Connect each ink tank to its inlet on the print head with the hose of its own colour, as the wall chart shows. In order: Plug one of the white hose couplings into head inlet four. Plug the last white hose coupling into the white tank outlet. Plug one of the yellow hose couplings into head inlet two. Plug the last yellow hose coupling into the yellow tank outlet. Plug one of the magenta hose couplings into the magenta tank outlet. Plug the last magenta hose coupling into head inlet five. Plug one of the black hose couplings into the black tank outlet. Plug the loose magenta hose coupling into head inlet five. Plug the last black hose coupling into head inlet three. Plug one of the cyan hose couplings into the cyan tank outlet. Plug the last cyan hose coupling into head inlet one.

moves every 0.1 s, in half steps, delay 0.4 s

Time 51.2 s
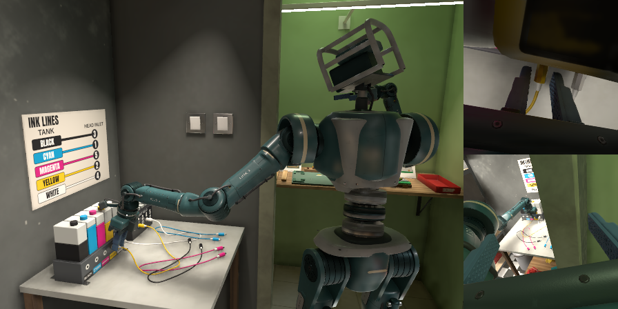C511 R616502591403514480480500598110e692565586 L398631510469595507522500598025e486582479

L499500502e510528536
Le510528543
Le510524545
Le509522547
L501500502e508516544
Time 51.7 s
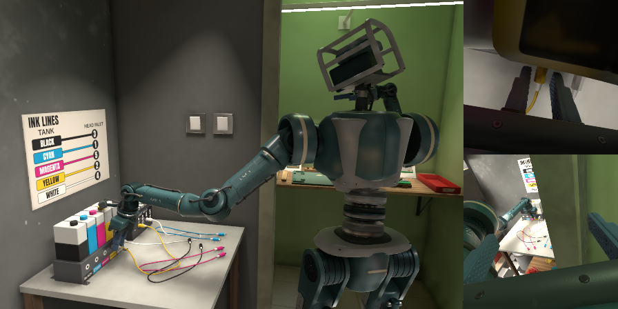C511 R616502591403514480480500598110e692565586 L398631510469595507522500598025e487585483

Le505510526
hold
hold
hold
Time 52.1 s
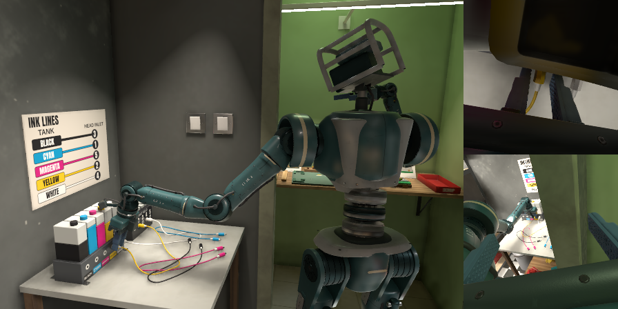C511 R616502591403514480480500598110e692564586 L398631510469595508522499598025e489590493

hold
L504490499
L513480498500502500500
L534470499496510501500
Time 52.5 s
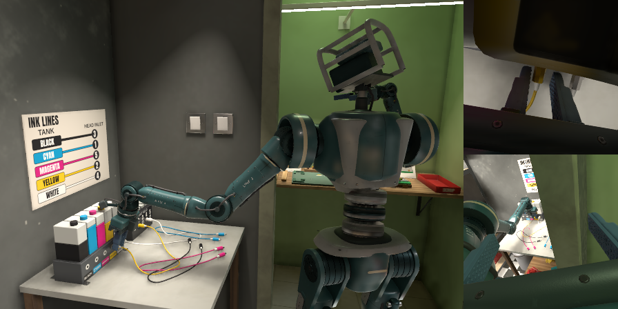C511 R616502591403514480480500598110e692565586 L398631511469595507522500598025e489590494

L555464506493520502500
L578472517489536501500
L595488526483552501500
L604500531480558503500
